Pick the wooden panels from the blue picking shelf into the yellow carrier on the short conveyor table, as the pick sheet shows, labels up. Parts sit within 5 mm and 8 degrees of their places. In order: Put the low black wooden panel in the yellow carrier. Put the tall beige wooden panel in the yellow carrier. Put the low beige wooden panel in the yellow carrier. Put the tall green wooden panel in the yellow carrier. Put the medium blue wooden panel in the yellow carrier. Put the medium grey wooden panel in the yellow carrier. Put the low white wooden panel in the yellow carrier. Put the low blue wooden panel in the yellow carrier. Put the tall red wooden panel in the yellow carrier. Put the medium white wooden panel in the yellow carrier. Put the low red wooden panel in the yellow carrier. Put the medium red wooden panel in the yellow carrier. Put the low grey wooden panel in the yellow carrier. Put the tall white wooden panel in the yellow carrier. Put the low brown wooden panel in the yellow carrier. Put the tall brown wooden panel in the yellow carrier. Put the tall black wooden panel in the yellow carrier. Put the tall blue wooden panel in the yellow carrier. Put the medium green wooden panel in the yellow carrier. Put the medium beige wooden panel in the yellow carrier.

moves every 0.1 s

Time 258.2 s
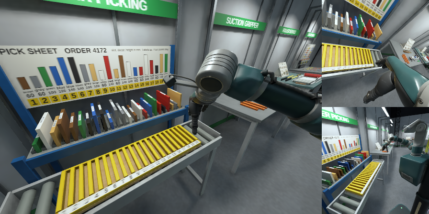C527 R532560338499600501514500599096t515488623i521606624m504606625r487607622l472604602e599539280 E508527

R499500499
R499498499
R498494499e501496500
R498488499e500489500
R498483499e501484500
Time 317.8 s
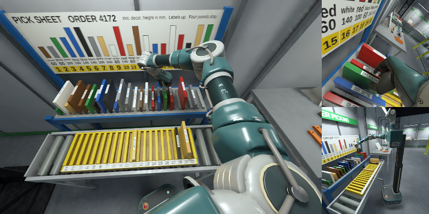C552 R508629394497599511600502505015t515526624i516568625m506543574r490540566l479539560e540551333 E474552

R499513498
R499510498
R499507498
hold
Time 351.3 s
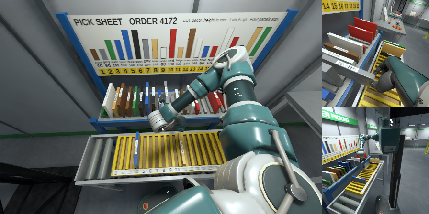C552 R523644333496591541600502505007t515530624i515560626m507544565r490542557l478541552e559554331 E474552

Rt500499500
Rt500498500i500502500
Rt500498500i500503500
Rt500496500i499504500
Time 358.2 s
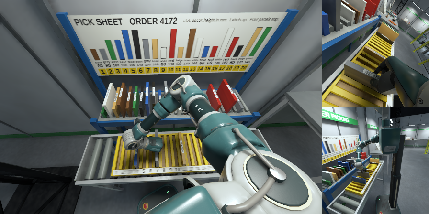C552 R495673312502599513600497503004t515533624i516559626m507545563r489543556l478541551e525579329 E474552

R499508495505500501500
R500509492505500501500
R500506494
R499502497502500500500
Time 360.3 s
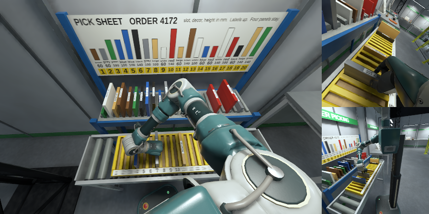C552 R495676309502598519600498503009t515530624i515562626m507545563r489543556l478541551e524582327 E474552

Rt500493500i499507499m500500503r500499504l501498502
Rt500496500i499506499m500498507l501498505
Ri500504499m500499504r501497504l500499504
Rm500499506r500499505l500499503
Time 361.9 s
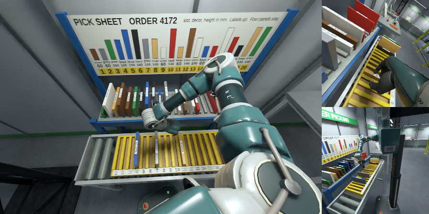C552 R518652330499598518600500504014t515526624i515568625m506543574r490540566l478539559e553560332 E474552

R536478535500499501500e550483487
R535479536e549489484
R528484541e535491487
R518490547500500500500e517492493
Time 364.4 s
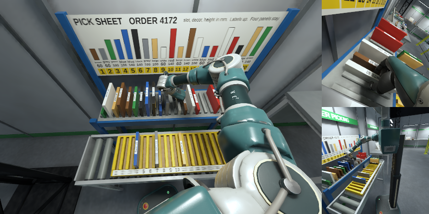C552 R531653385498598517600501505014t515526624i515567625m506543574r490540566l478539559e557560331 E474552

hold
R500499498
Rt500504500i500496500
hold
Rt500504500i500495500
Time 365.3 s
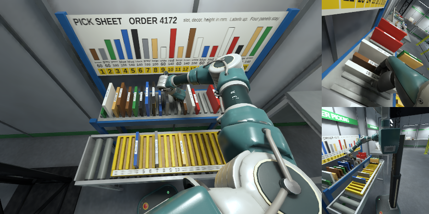C552 R531653385498598517600501504006t515532625i515562626m506544574r490540566l478539559e558560331 E474552

Rt502522492i504477491m500500497r500500497l501500498
Rt504535483i507465481
Rt505537481i508464480m500500497r500500497l501500497
R499491497t505538480i508463479m500500497r500500497l501500497
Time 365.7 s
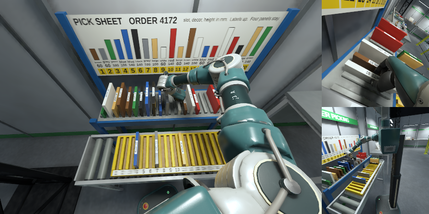C552 R531653385498598517600501504003t515534624i516560625m506544571r490540563l479539557e557560331 E474552

R500479496t505537481m500500497r500500497e505488500
R500472485m500500497r500500497l500500498e514481497
R501474469499500500500m500500497r500500497l500500498e520482495
R502483454
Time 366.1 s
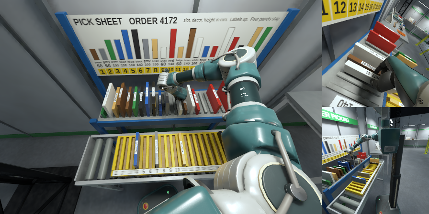C552 R531644377498599517600501505003t515534624i516560625m506544568r490540560l479539554e563554329 E474552

R503492447498500499500m500500497r500501497l500501498
R502497443498500499500
R502498442498500499500m500500497l500501498
R502498442498500499500
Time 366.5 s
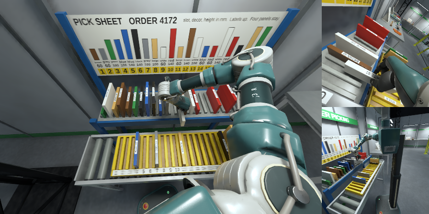C552 R532642355499599515600501505003t515534624i516560625m506544565r490541557l479540552e571552326 E474552

R502499442497500499500m500501498r499501499l500501499e512500495
R502499442e509502497
R501499442497500500500e506503497
R497506445497500500500m500500499r500502499l500501500
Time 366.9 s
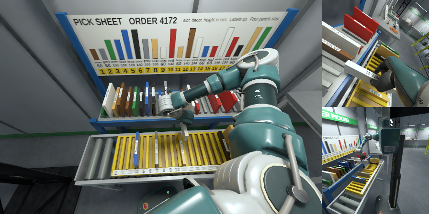C552 R533642333499599512600500505004t515534624i516560625m506545563r490541557l478541551e575552325 E474552

R491514449
R482526457498500499500
R475535467498500499500
R472539475498501500500
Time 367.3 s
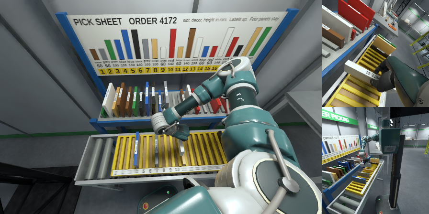C552 R526654317500600510600499505003t515534624i516560625m506545563r490543556l478542551e565561329 E474552

R474538478498501500500
R477533480498500501500
R481528483e472522500
R485522487
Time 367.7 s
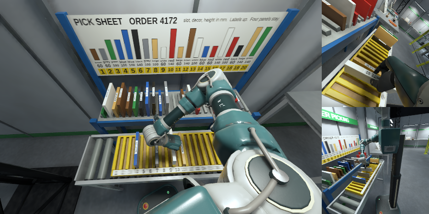C552 R517667310500600508600500505003t515534624i516560625m506545563r490543556l478542551e551573330 E474552

R488516490499500500500
R492509493
hold
hold
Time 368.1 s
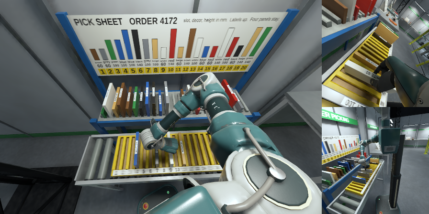C552 R514671308500600507600500505003t515534624i516560625m506545563r490543556l478542551e546577330 E474552

R500500499
R500503499
R500507499500501500500
R500511499
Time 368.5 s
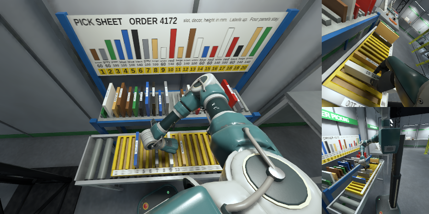C552 R515673308500600507600500504003t515534624i516560625m506545563r490543556l478542551e546578329 E474552

R500513498
R500513499
R500513500
R499511504
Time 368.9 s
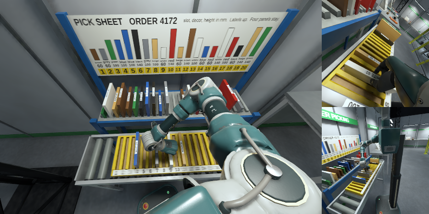C552 R515679308500600506600500503003t515534624i516560625m506545563r490543556l478542551e545581328 E474552

R499508507
R499505510
R499503510
R499503505502500500500
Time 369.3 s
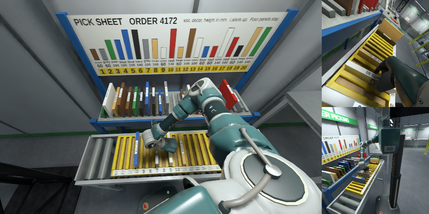C552 R514681312500600506600500503003t514534624i516560625m506545563r490543556l478542551e545582328 E474552

R499504499504500500500
R500508495506500500500
R500509493506500501500e499513495
R499506494
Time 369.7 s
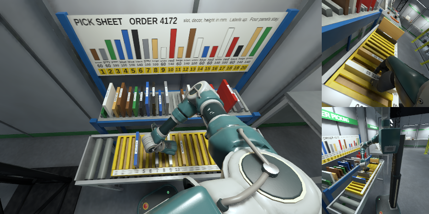C552 R515684311499599513600500503003t515534624i516560625m506545563r490543556l478542551e543585327 E474552

hold
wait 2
Rt503520493i504480492
R500500499t500501500i500499500
Rt500499500i500501500
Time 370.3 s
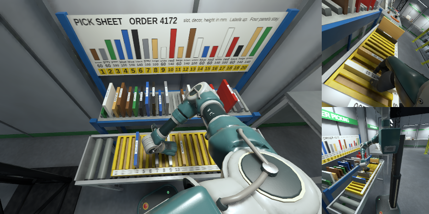C552 R514684310499599513600500503006t516533624i517561626m506545563r490543556l478542551e544586327 E474552

Rt499499500i499502500
R500500499t499499499i499502499
Rt500498499i499502499
Rt500494500i499505500m500499504r500498504l501498502
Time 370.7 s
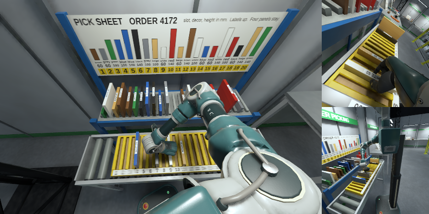C552 R514684310499599513600500503009t515530624i515564625m506545563r490543556l478542551e544586327 E474552

Rr500499503l500499503
Rt500496501i500503501m500499508r500498507l501498505
Rt500499500m500500505l500500504
Ri500499500r500500504
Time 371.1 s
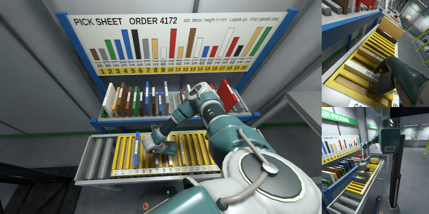C552 R515684310499599513600500503015t515526624i515568626m506544570r490541563l478540556e544586327 E474552

Rm500500502r500500502l500500502
R500492499m500500502r500500502l500500502
R500478499m500500502
R498464505502500500500m500500502r500500502
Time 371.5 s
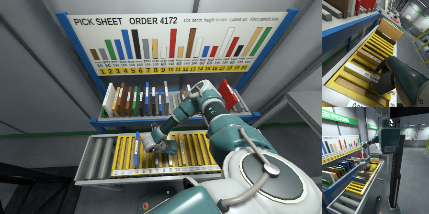C552 R515679310499599513600501503014t515526624i515568626m506543572r490541565l478540558e545584327 E474552

R496455513505500500500m500500502r500499501l501499501
R493454522509499501500m500500502
R489459528514499501500
R487468530518500501500
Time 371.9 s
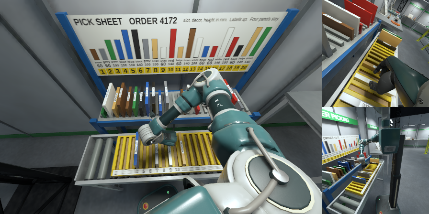C552 R511661321497596528600501505014t515526624i515568626m506543574r490540566l479539559e547573331 E474552

R486477530520500501500
R486483528521500501500
R486485527521500500500
R486485528521500500500
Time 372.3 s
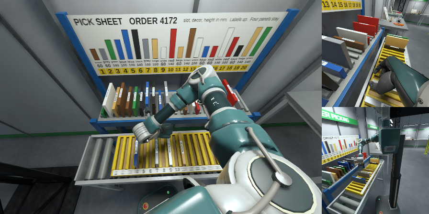C552 R506654333497585553600501504014t515526624i515568626m506543574r490540566l479539559e542570332 E474552

R486486531520500501500
R488491532518500501500
R491497531515500501500
R494502527511500500500
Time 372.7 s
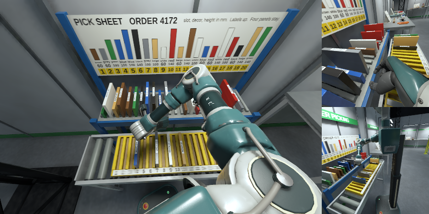C552 R502650347496570571600501504014t515526624i515568626m506543574r490540566l479539559e537570332 E474552

R497505522506500500500
R499505517
R499504514501499500500
R499503513
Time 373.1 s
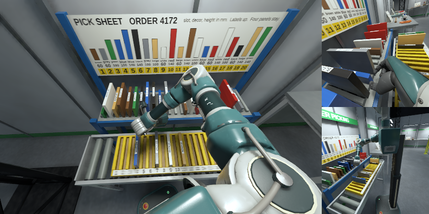C552 R501653355496567574600501505014t515526624i515568626m506543574r490540566l479539559e535571332 E474552

R499504511
R499503509
R499502506
R499500503
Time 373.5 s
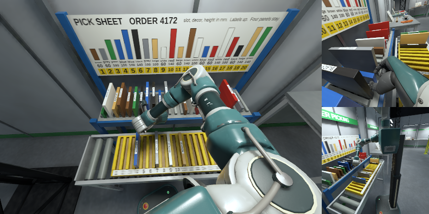C552 R501654359496567574600501505014t515526624i515568626m506543574r490540566l479539559e535571332 E474552

R500500501
hold
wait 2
Rt500504501i500494500
hold
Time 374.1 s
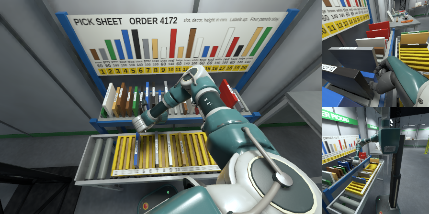C552 R501654359496567574600501505011t515528624i515565626m506543574r490540566l479539559e535571332 E474552

Rt500504500
R499499498t500504499i500495499
Rt501511497i502488497m500500498r500501498l500500499
R499498498t500501499i500497499m500500501r500501500l500500501
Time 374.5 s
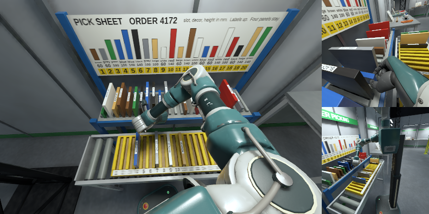C552 R501654359496567574600501505006t515531624i516560626m506543573r490540565l479539559e535571332 E474552

Rt501506498i501494498m500500499r500500499l500500499
Rt501511497i502490496m500500497r500500497l500500498
R500499494499500500500t501514497i502487496r500500497l501500497
R500499486497501500500t502518495i503484494m500500497r500500497
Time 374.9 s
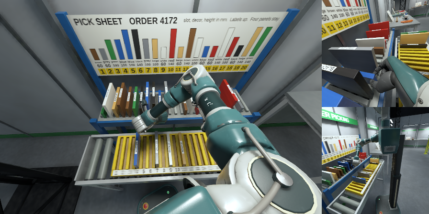C552 R501654358496568573600501505005t515532624i516560625m507544571r490540563l479539557e535570332 E474552

R500499477494501500500t502518494i503483494m500500497r500500497l501501498e502496501
R501498470489500500500t501514496i502485495m500500497l501501498
R501497466485500499500t501510497i501489496m500500497r500500497l500500498
R501497465483500499500t501507498i501491497m500500497r500500497l500500498
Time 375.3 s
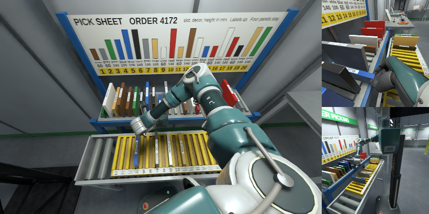C552 R502653346496579561600501504005t515532624i516560625m507544567r490540560l479540554e537569332 E474552

R501498467483500499500t501505498i501494498m500500497l500500498
R501498470485500499500t501504499i501496499m500501498r500501499
R500498475487500499500t500504499i500497499m500501500r499502500l500501500
R500498481490500499500t501507498i501494498m500500501
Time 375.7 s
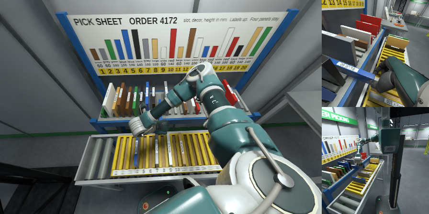C552 R502653334497590544600501505007t515530624i516560625m507545565r490541558l479540553e540568332 E474552

R500499488494500500500t501510498i501492498m500500499r499501499l500501499
R500499493497500500500i501491497r500501498
Rt501512497i502489497m500501498
Rt501510497i502490497l500501499
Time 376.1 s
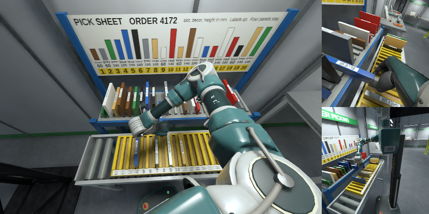C552 R502653332497592540600501505006t515532624i516560625m507545564r490542557l478541552e540568332 E474552

Rt501507498i501493498m500500499
Rt500505499i500495499
Rt500503499i500497499m500499502r500500501l501499501
R499500500t500503499m500499503r500499503l501499502
Rt501502499i500498499m500499504r500499504l501498503
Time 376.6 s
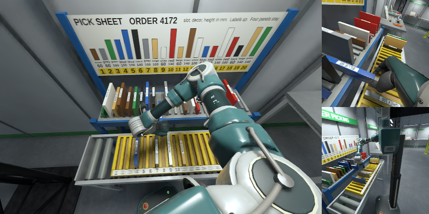C552 R502653332497591540600501505007t515531624i516560626m507544565r490542558l478541552e540568332 E474552

Rm500500504r500499504l501499503
Rt501505499i500496499
Rt501509498i501492498m500500501r499500500
Rt501514496i502487495m500500498r500501498l500501498
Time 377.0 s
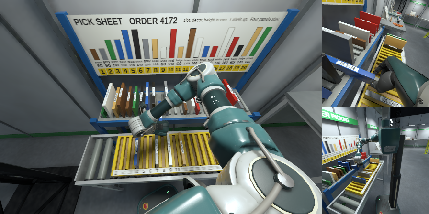C552 R502653332497591540600501505006t515531624i515560625m507544569r490541561l479540555e540568332 E474552

Rt501511497i502489496r500500498l500500498
Rt500503499i500497499m500500499r501500500l500500499
Rt500499500i500501500m500500502r500500502l500500501
Rt500498500i500502500m500500502r500500502l500500502
Rt500497500i500503500
Rt500497500i499503500
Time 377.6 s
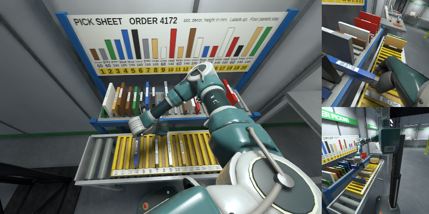C552 R502653332497591540600501505009t515529624i516562625m507544569r490541561l478540555e540568332 E474552

Rt500496500i499504500
Rt500498500i499504500m500500502r500500502l500500501
Ri500503500m499500502r500499503l500500502
Rm499500502
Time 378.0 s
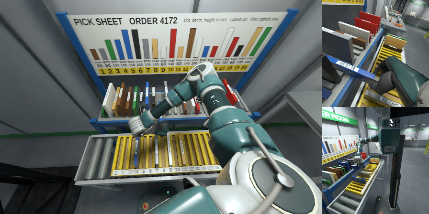C552 R502653332497591540600501505014t515526624i515566625m507544570r490541563l478540556e540568332 E474552

Rm499500502r500500502l500500502
Rm500500502r500500502
R499500501m500500502
R499500512495500500500m500500502l501499501
R499500524491500499500
